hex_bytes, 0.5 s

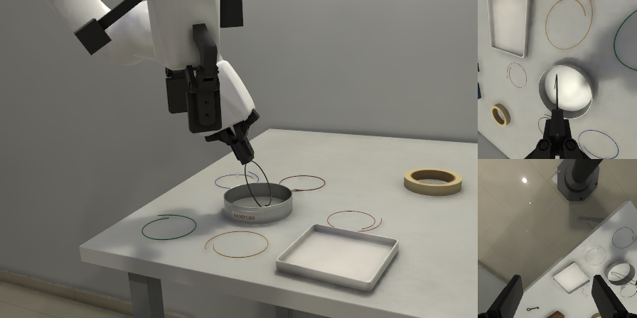R -54 118 553, 0 100 0, -32 0 95, 89. L -7 264 892, 40 91 -13, -87 42 27, 0. Camera 372, -2 30 95, 100 5 0

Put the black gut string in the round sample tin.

8007FF80080080080000080498EA11800800800FE8
